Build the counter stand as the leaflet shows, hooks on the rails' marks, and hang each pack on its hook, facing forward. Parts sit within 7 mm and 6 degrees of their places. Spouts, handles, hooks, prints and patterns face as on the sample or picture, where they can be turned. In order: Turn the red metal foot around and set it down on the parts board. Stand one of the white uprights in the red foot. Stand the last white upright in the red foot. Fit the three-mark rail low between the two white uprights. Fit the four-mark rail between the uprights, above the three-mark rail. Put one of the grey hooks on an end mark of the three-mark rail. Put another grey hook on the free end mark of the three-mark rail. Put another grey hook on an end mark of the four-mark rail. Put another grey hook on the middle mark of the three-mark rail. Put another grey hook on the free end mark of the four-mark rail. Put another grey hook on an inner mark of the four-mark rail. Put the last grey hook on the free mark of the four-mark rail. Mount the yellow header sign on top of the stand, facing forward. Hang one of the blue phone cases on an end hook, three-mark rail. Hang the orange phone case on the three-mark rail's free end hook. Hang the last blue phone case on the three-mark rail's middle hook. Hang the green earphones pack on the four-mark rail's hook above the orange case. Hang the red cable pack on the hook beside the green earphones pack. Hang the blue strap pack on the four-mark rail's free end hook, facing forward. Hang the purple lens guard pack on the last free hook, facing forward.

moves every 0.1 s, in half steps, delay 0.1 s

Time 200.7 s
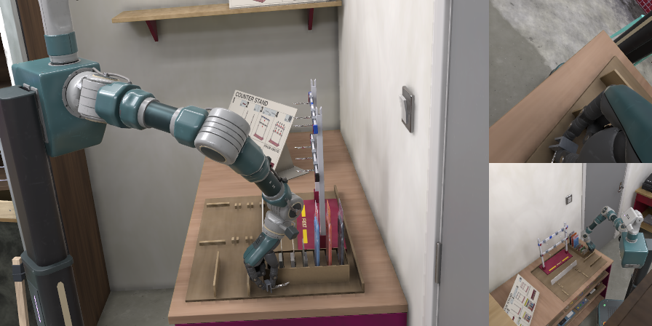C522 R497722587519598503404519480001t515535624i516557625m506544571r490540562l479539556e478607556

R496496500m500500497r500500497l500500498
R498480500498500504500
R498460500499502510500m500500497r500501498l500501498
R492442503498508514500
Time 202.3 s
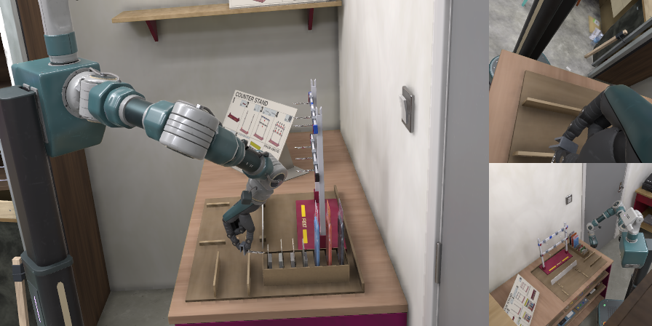C522 R483694593511599493412513545001t515535624i516557625m506546563r490543556l478542551e463596536

R484466520500538498500
R486466522498538498500
R488464523498538498500
R489464525500540498500
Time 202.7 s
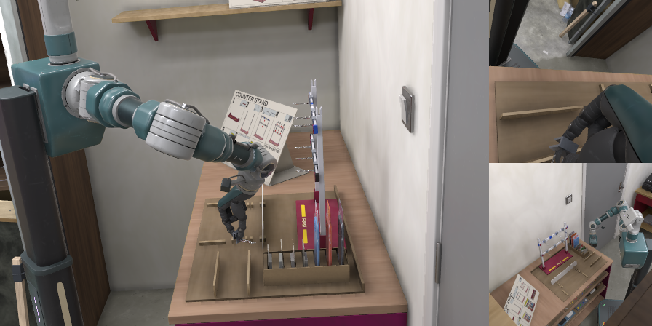C522 R480687597510599489427515567001t515535624i516557625m506546563r490543556l478542551e457594531

R491466527500540498500
R493466529498538498500
R497466530498538498500
R499466532498538498500
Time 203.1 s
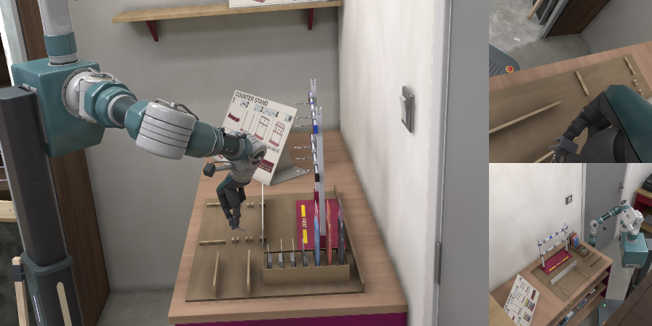C522 R478680602508599485449517584001t515535624i516557625m506546563r490543556l478542551e453593528

R499466532498538500500
R502464534498540500500
R504464536500540498500
R506466538498538498500
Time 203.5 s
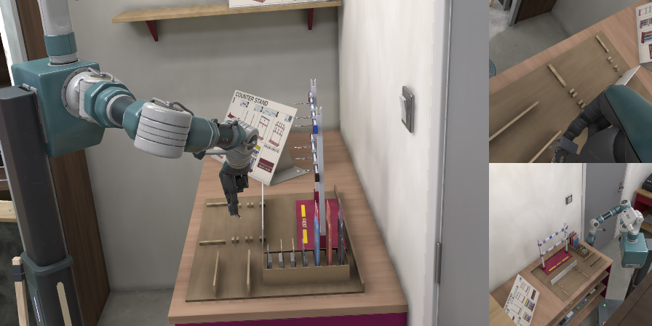C522 R479673609504598482474518595001t515535624i516557625m506546563r490543556l478542551e452592528

R508468535498536500500
R507478523500524500500
R501492510
hold
